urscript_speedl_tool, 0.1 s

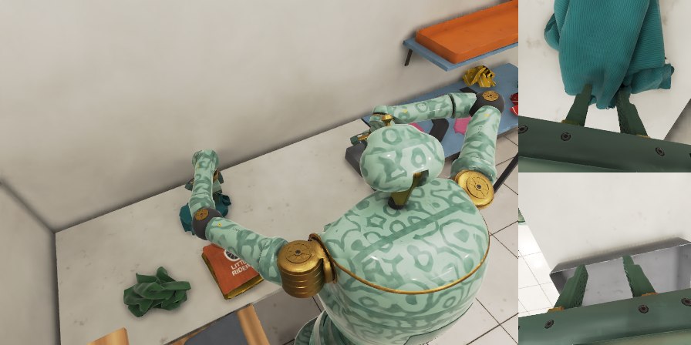R 353 922 831, 0 100 0, -41 0 91, 50. L -242 1047 799, 0 100 1, -41 -1 91, 35. Base. Camera 1914, -5 75 66, 100 6 0

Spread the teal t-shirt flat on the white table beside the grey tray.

speedl(in_tool([0.000, 0.000, 0.000, 0.00, 0.00, 0.00]), a=5) # right
rq_move(138) # right
speedl(in_tool([0.002, -0.002, 0.049, 0.00, 0.00, 0.00]), a=5) # left
rq_move(173) # left
set_base([0.000, 0.000, 0.00])
